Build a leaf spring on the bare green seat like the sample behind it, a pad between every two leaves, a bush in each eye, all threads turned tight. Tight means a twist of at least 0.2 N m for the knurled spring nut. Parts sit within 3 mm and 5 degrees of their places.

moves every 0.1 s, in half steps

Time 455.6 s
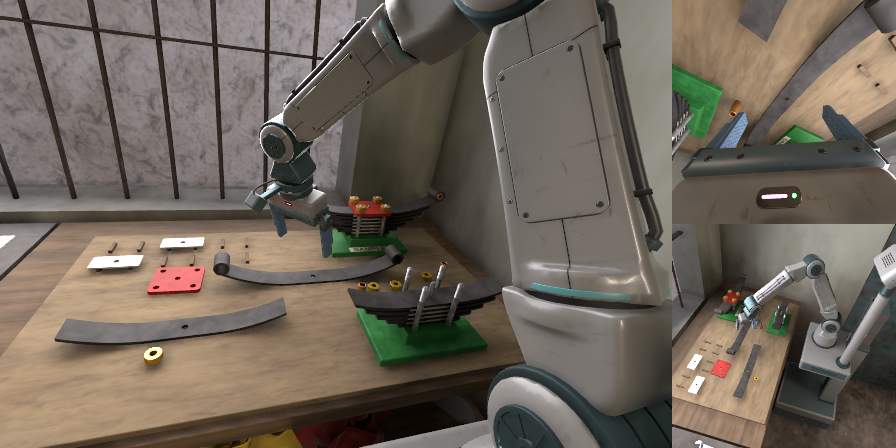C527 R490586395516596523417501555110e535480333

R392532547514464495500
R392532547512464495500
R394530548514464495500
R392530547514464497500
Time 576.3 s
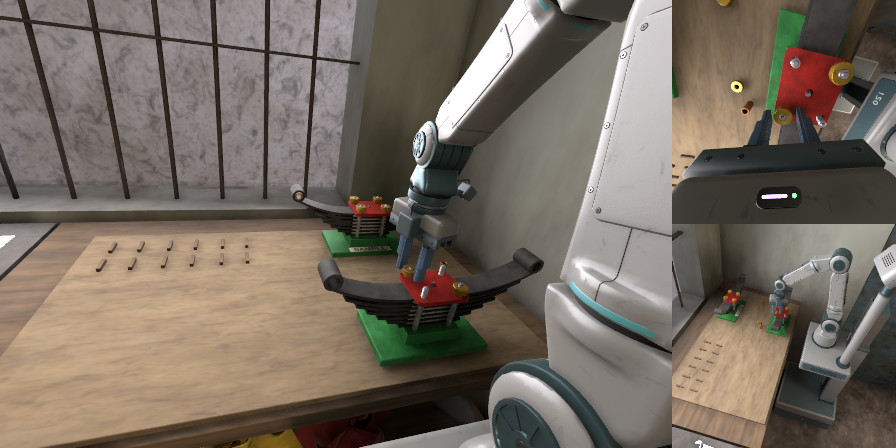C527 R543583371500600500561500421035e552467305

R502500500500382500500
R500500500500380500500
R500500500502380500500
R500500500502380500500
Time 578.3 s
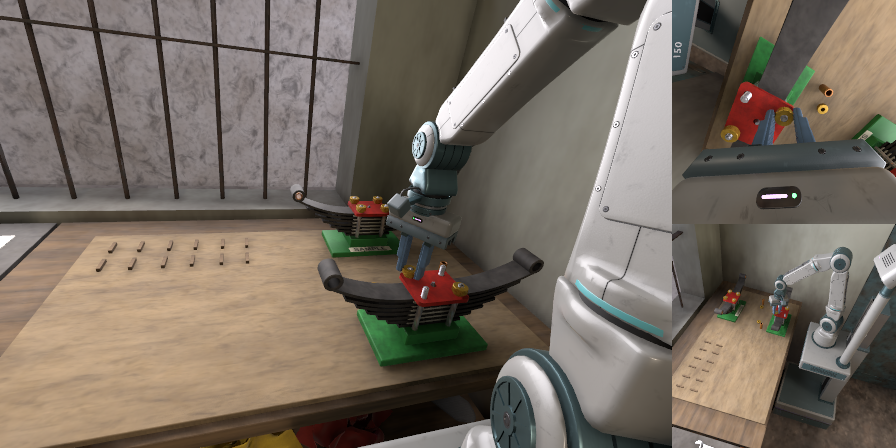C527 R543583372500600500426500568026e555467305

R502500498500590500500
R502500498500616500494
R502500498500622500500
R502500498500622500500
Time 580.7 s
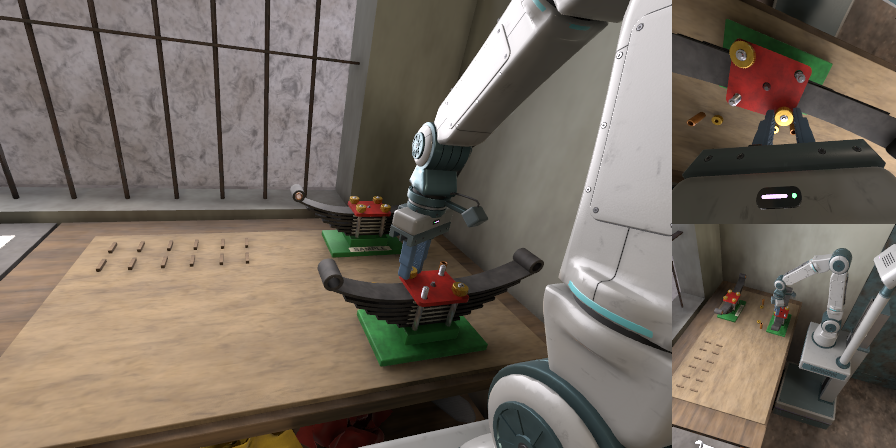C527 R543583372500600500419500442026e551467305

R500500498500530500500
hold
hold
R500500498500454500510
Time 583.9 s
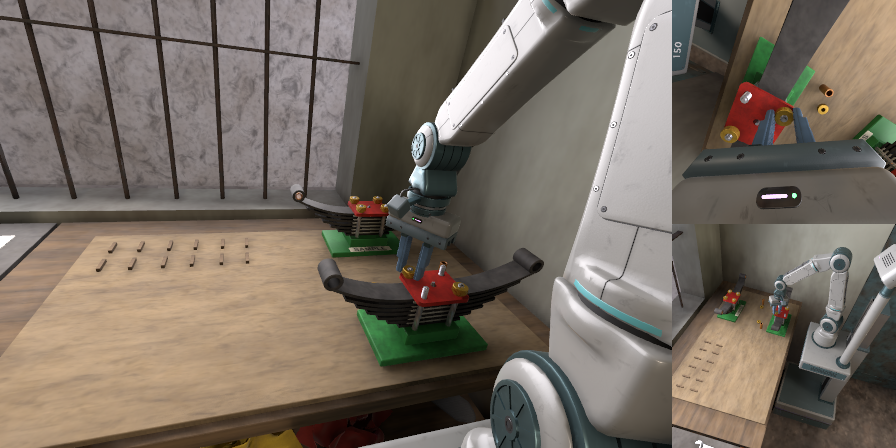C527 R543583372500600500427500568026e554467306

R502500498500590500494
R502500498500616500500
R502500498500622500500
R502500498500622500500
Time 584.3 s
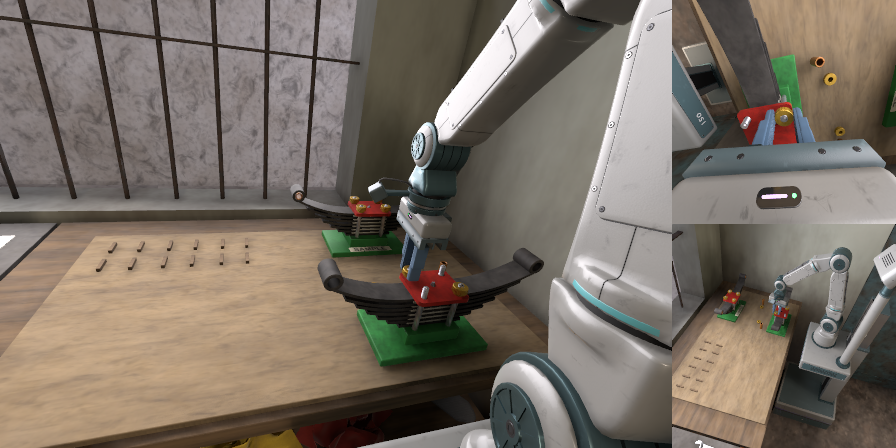C527 R543583372500600500495500600026e554467306

R502500498500620500500
R502500498500620500500
R502500498500622500500
R502500498500622500500
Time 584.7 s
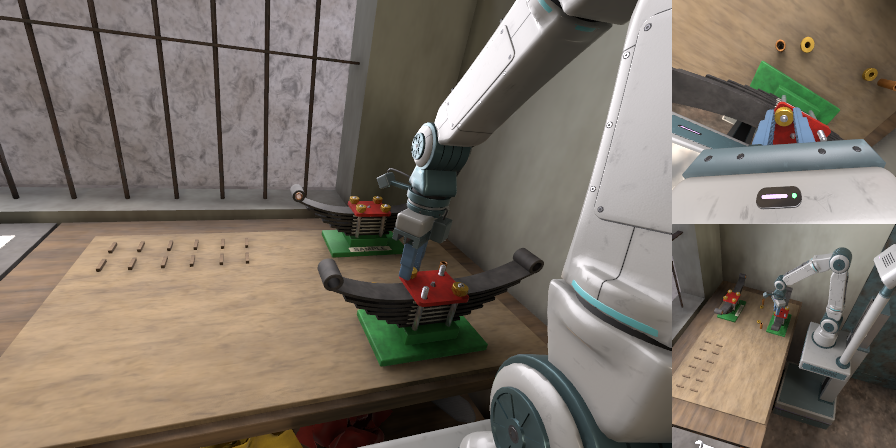C527 R543584372500600500571500570026e553467306

R502500496500622500500
R500500496498620500500
R500500498498620500500
R500500498500620500500
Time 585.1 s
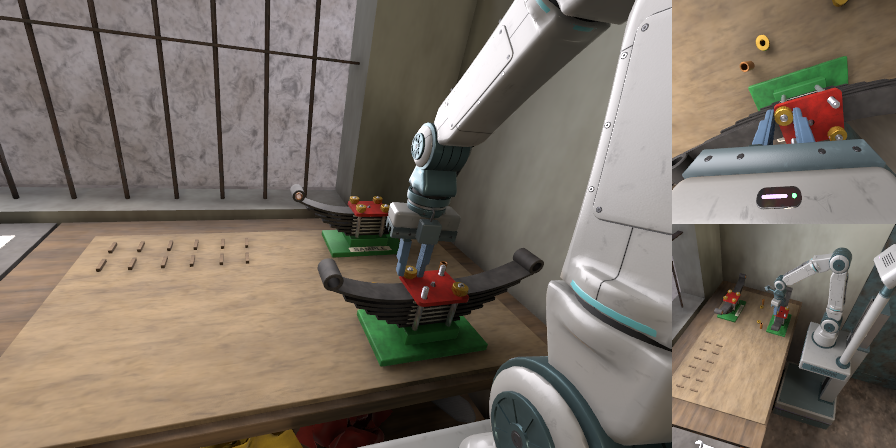C527 R543584372500600500600500494026e552467306

R500500498500620500500
R500500498500620502500
R500500498500620502500
R500500498500620502500
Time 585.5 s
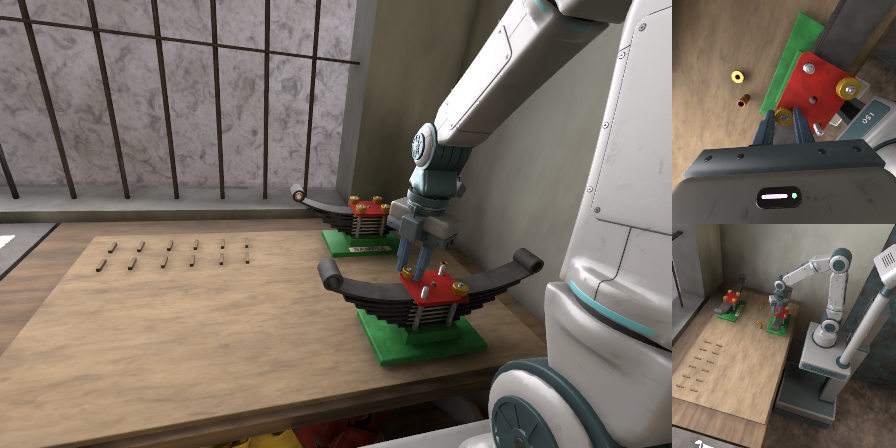C527 R543584372500600500562500422026e552467305

R500500498500620500500
R500500498500620500500
R500500498500618500500
R500500498500618502500
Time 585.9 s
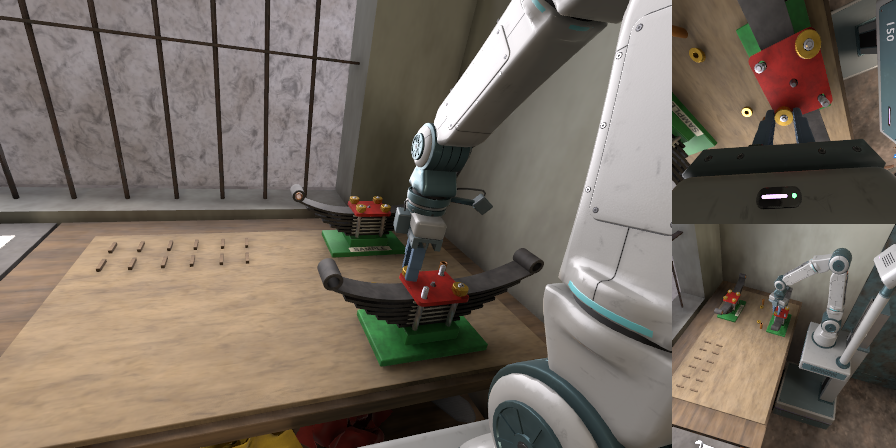C527 R543584372500600500484500401026e551467305

R500500498500620502500
R500500498500620500500
R500500498498612500500
R500500498498574500500
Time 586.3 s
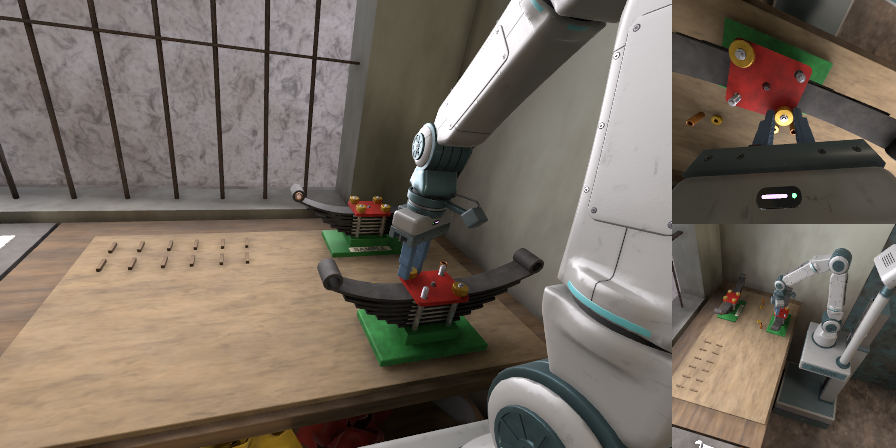C527 R543584372500600500419500442026e550467305

hold
hold
hold
R500500498500454500510
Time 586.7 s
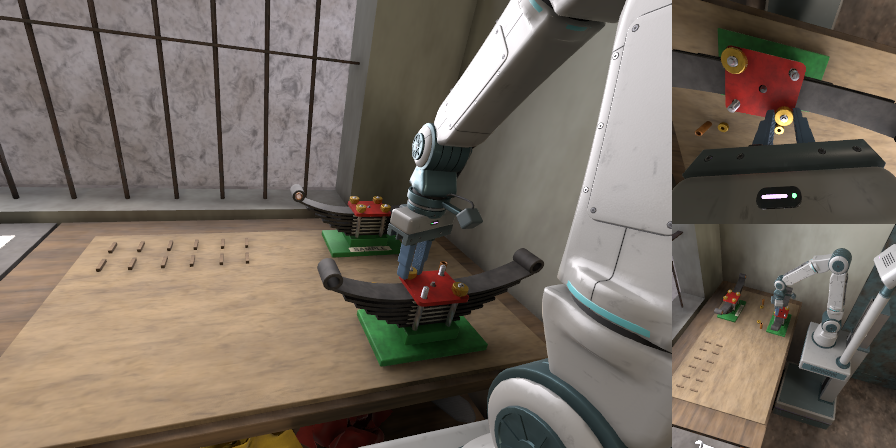C527 R543584372500600500416500445026e550467305

R500500498500408500509
R500498500500382500500
R500498500500380500500
R500500500500382500500
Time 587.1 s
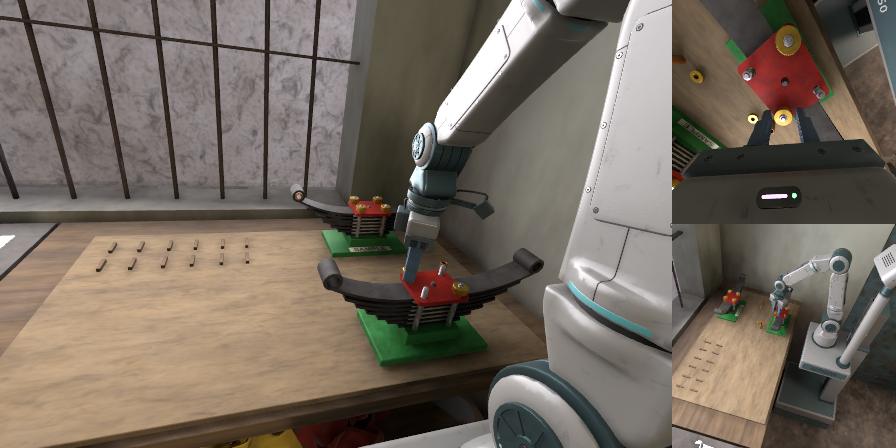C527 R543584371500600500482500402034e551467305

R500500500500382500500
R500500500500380500500
R502500500500380500500
R502500500500382500500
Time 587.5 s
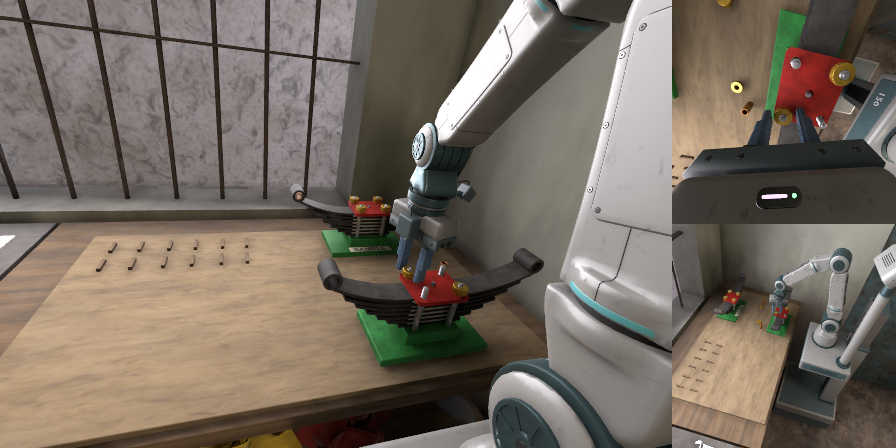C527 R543584371500600500561500421034e551467305

R500500500500382500500
R500500500500380500500
R500500500500380500500
R500500500500382500500
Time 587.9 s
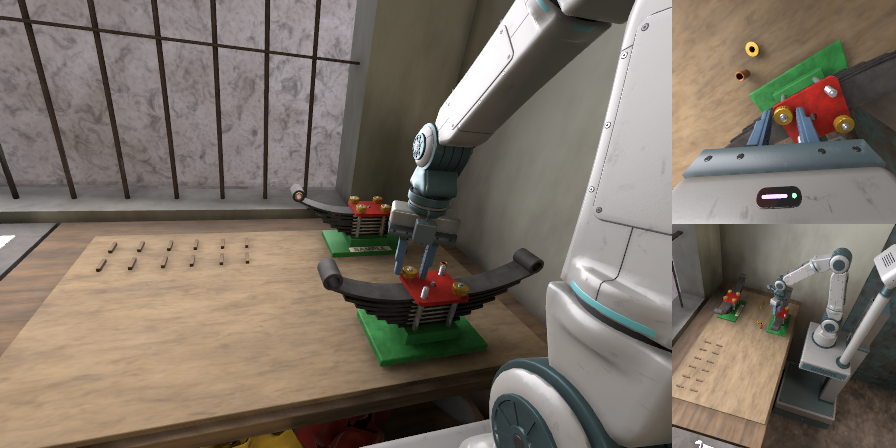C527 R543584371500600500600500492034e552467305

R500500500500382500500e510500503
R500500500500382500500
R502500500500382500500
R500500500500380500500
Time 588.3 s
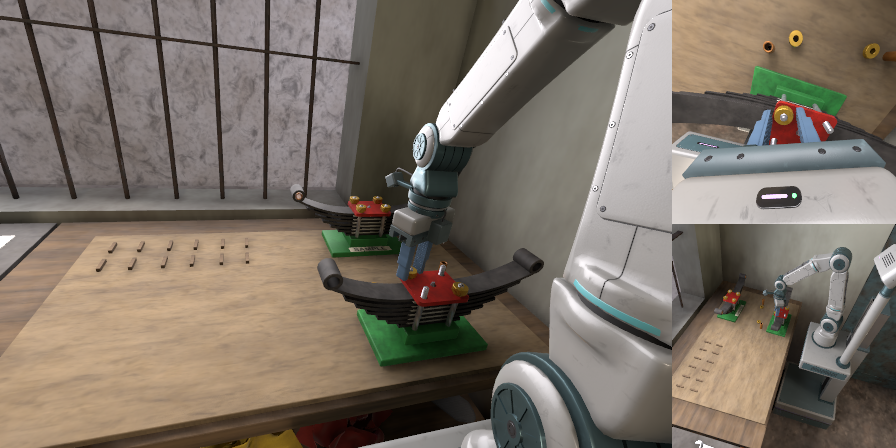C527 R543584371500600500573500569034e554467306

R498500500500380500500
R500500500500380500500
R500500500500382500500
R500500500500382500500
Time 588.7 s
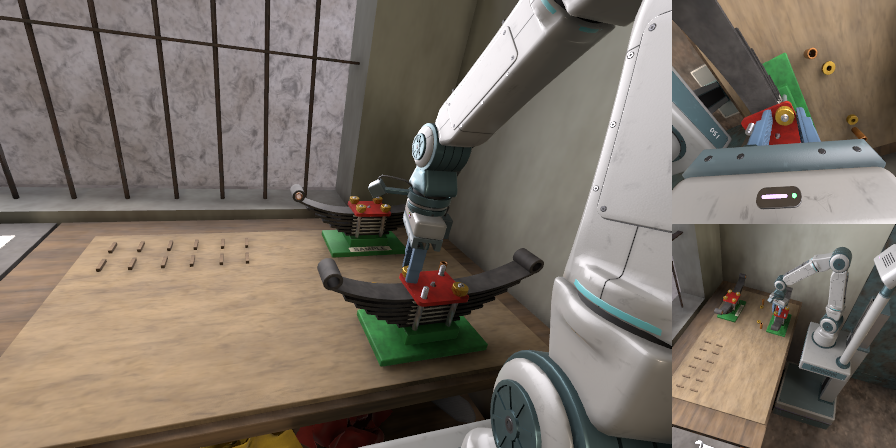C527 R543584371500600500498500600034e554467306

R500500500500388500500
R500500500502428500500
R500500500502472500482
hold
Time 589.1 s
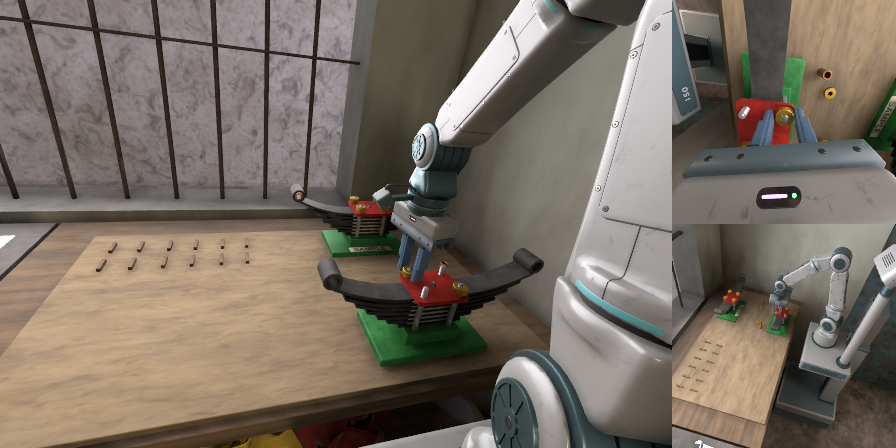C527 R543584372500600500456500590026e554467306

hold
hold
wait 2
R502500498498548500500
R502500498498594500500
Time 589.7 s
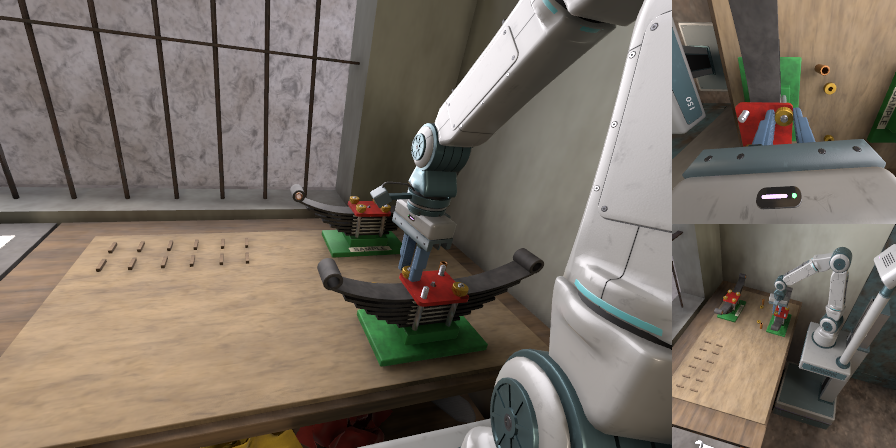C527 R543584372500600500475500597026e554467306

R502500498498618500500
R502500498498622500500
R502500498498622500500
R502500498498618500500
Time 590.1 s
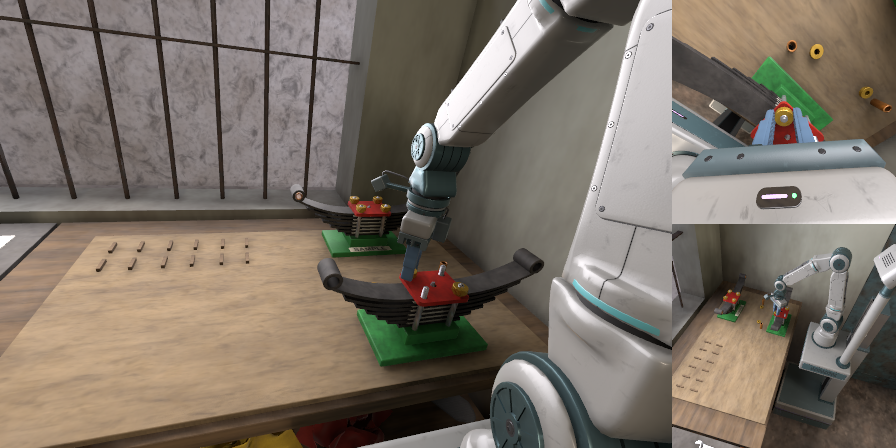C527 R543584372500600500554500584026e554467306

R502500498500592500500
R502500498500562500500
R502500496500546500500
R500500500500496500500
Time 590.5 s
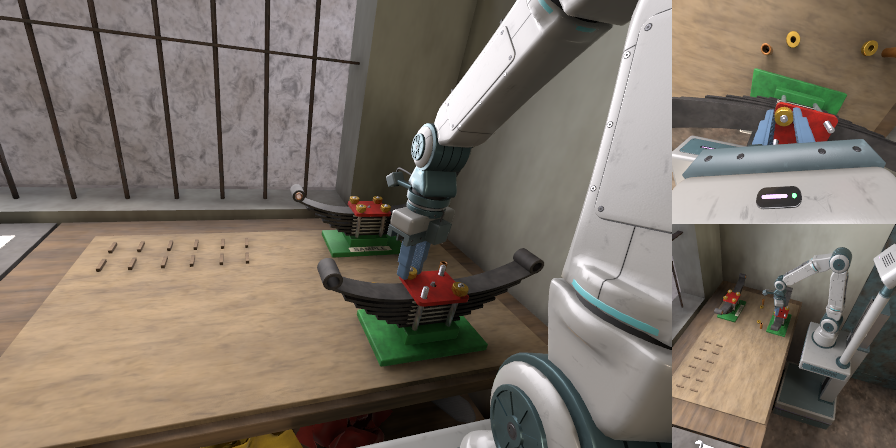C527 R543584372500600501583500556026e553467306

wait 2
R500500500500500500500
hold
R500500500500502500500
R500500500500518500500
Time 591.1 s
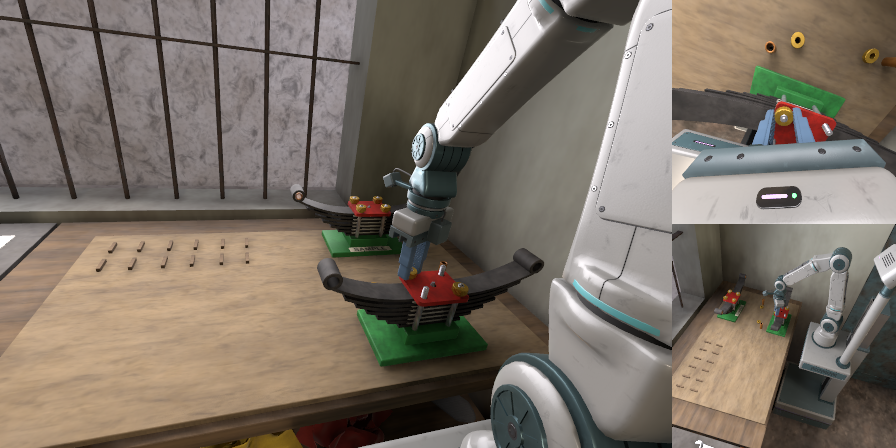C527 R543584372500600500577500564025e553467306

R500500500500542500500
R500500500500564500500
R500500500500576500500
R500500500500574500500
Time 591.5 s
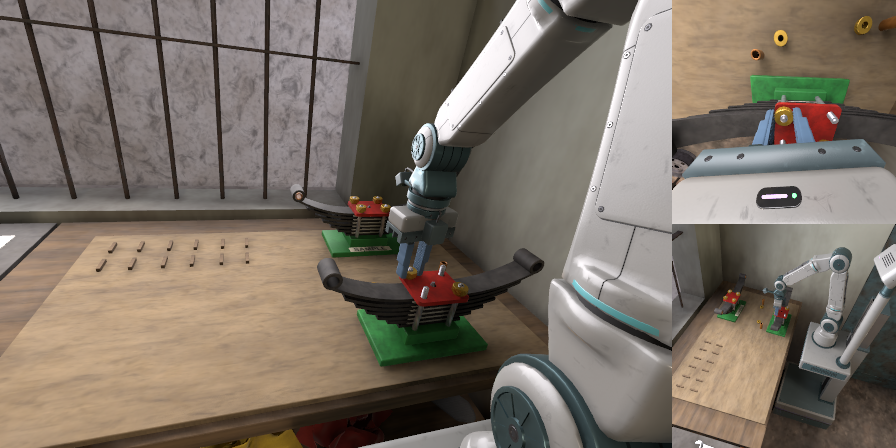C527 R543584372500600500595500531025e553467306

R500500500500566500500
R500500500500544500500
R500500500500522500500
hold
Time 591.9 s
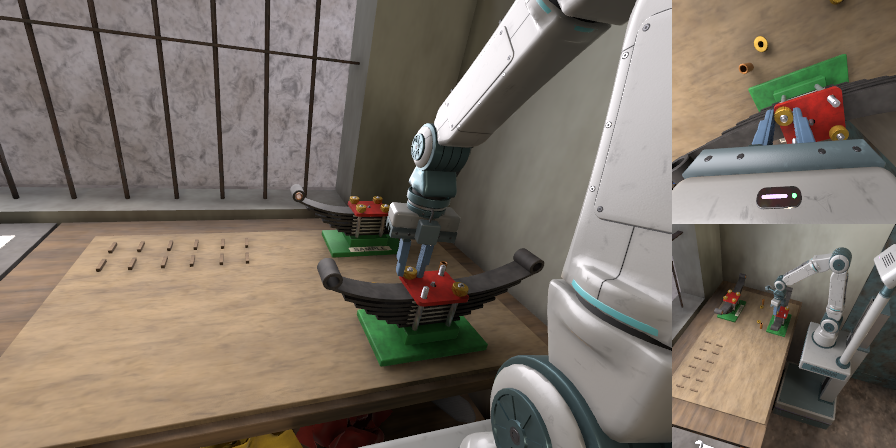C527 R543584372500600500600500501026e553467306

hold
R500500500500502500510
hold
hold
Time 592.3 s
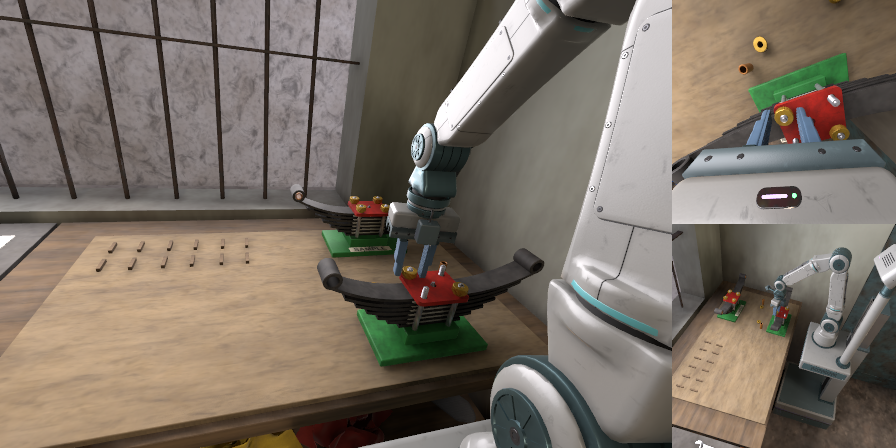C527 R543584372500600500600500500036e553467306

hold
R500498500
R500484500
R500464500
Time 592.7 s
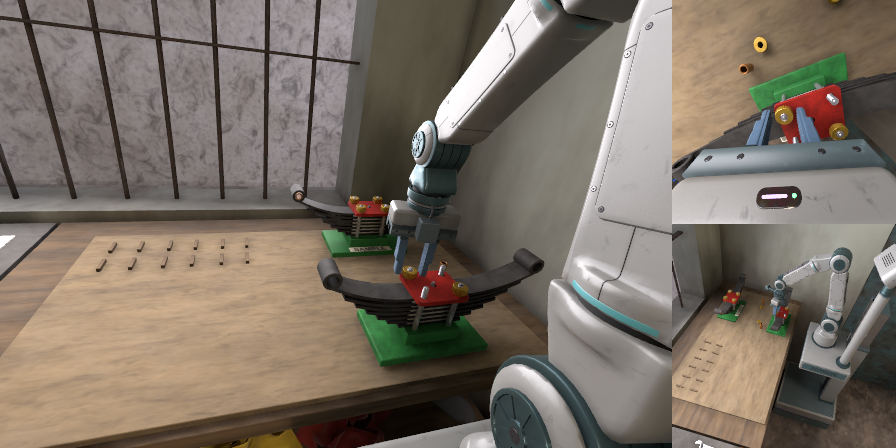C527 R543582372500600500600500499036e553467305

R507440509500492500500
R514428521500484500500
R523454538500474500500
R528496550500466500500
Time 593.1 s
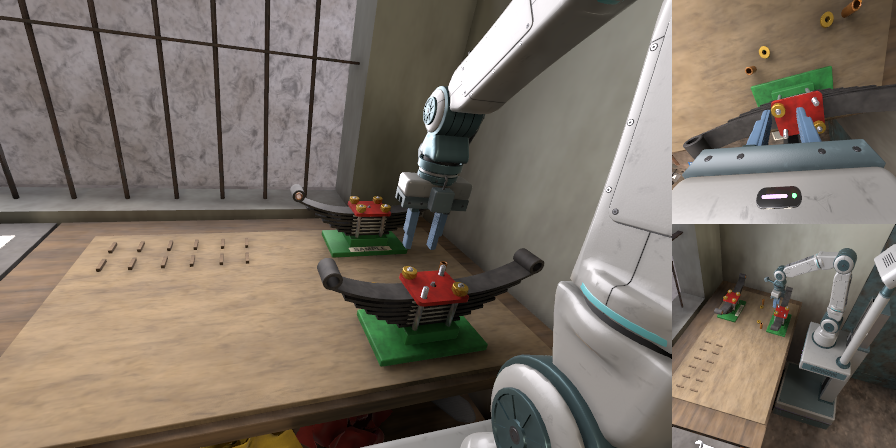C527 R546571377500600501599500513036e554466301

R532536557500462500500
R534552557500462500503
R534558555500462500500
R536560557500462500500
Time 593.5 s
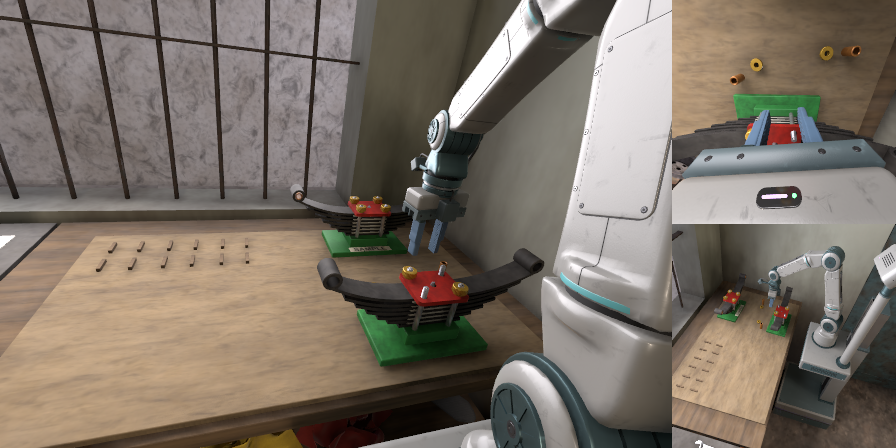C527 R553582388500600500592500539039e555469315

R536560557500460500500
R534560557502460500500
R534558557502462500500
R534560557500462500500
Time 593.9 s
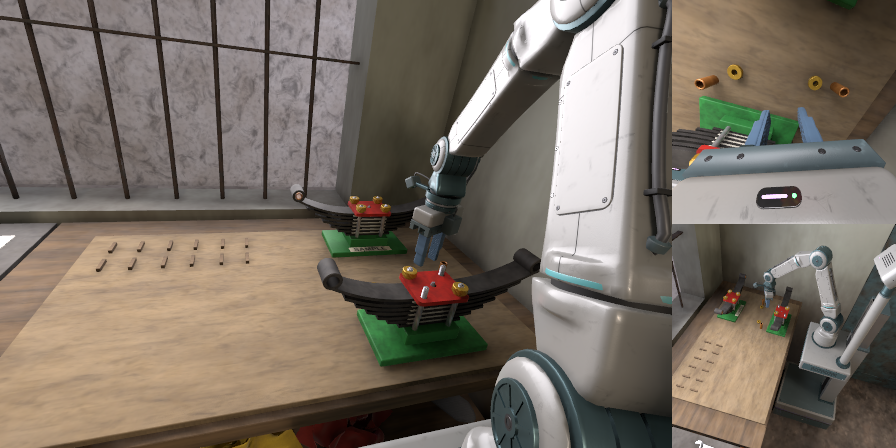C527 R561594400500600500578500563039e559476331

R532558555500462500500
R532554551502464498500
R527544544502470500500
R521538536502476500500
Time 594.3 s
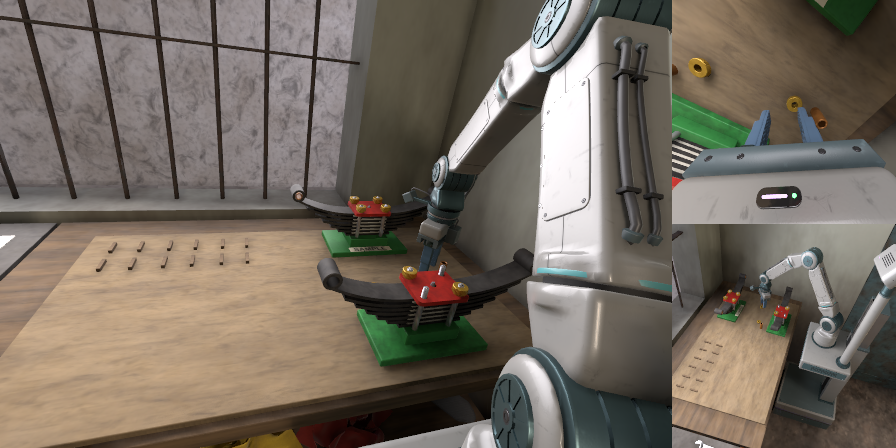C527 R567604410500600500561500579039e564485344

R516528525500482500500
R509518517500488500500
R503506508
R502502502
